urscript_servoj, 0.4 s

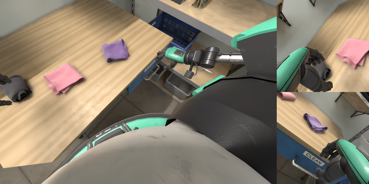R joints 85 114 -123 130 30 -2 32, 333 -344 835, 28 11 -96, 88 37 30, 35, tips 15 24 124, 21 72 125, 4 76 125, -12 74 122, -27 77 109. L joints 67 94 -74 139 47 -48 53, 424 265 954, 14 -3 -99, -98 16 -15, 62, tips 15 -9 125, 21 -86 126, 4 -86 126, -13 -86 122, -28 -88 109. Torso joints 265. Base. Head -30 62. Camera 97 -32 1294, 31 -23 -92, -50 -87 5
servoj([1.4900, 1.9954, -2.1478, 2.2758, 0.5310, -0.0319, 0.5629]) # right
rq_move(161) # right
set_thumb([0.015, 0.024, 0.124]) # right
set_index([0.021, 0.072, 0.125]) # right
set_middle([0.004, 0.076, 0.125]) # right
set_ring([-0.012, 0.074, 0.122]) # right
set_little([-0.027, 0.077, 0.109]) # right
servoj([1.1781, 1.6348, -1.2844, 2.4252, 0.8191, -0.8308, 0.9299]) # left
rq_move(90) # left
set_thumb([0.015, -0.009, 0.125]) # left
set_index([0.021, -0.086, 0.126]) # left
set_middle([0.004, -0.086, 0.126]) # left
set_ring([-0.013, -0.086, 0.122]) # left
set_little([-0.028, -0.088, 0.109]) # left
set_torso([0.265])
set_base([0.000, 0.000, 0.0000])
set_head([-0.5232, 1.0819])

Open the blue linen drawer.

servoj([1.8073, 2.0728, -2.5417, 2.1717, 0.5598, 0.1071, 0.3583]) # right
rq_move(180) # right
set_thumb([0.016, 0.031, 0.123]) # right
set_index([0.021, 0.067, 0.125]) # right
set_middle([0.004, 0.073, 0.125]) # right
set_ring([-0.012, 0.071, 0.122]) # right
set_little([-0.027, 0.073, 0.109]) # right
servoj([1.1769, 1.6319, -1.2857, 2.4230, 0.8160, -0.8315, 0.9309]) # left
rq_move(89) # left
set_little([-0.027, -0.088, 0.109]) # left
set_head([-0.5211, 1.0792])
